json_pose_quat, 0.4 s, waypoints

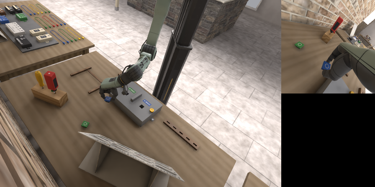R 378 509 100, 3 -1 -100, 96 -28 3, 17, tips 20 29 148, 20 77 151, 8 54 76, -13 50 68. Base. Camera 317 1163 835, -13 -69 -71, -99 2 17
{"arm": {"position": [0.378, 0.509, 0.100], "rotation": [0.011, 0.800, 0.600, 0.010], "gripper": 0.017, "thumb": [0.020, 0.029, 0.148], "index": [0.020, 0.077, 0.151], "middle": [0.008, 0.054, 0.076], "ring": [-0.013, 0.050, 0.068]}, "base": [0.000, 0.000, 0.000]}

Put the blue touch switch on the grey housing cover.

{"arm": {"position": [0.320, 0.539, 0.110], "rotation": [0.010, 0.705, 0.710, 0.007], "gripper": 0.002, "thumb": [0.021, 0.045, 0.145], "index": [0.022, 0.062, 0.146], "ring": [-0.014, 0.052, 0.068]}}
